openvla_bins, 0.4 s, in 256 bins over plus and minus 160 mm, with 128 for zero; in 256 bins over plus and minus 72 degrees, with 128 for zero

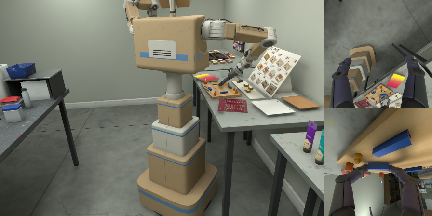R 443 -181 1735, -50 52 69, -62 35 -71, 44, tips 0 -30 146, 0 31 146. L -67 -551 1980, 6 92 40, 65 -34 68, 126, tips 0 75 146, 0 -74 147. Base. Camera 1412, -6 -92 -40

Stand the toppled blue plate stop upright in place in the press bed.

127 124 127 113 136 111 60 128 128 128 128 128 128 128 128 128 128 128 128 255 128 128 128 128 128 128 128 128 128
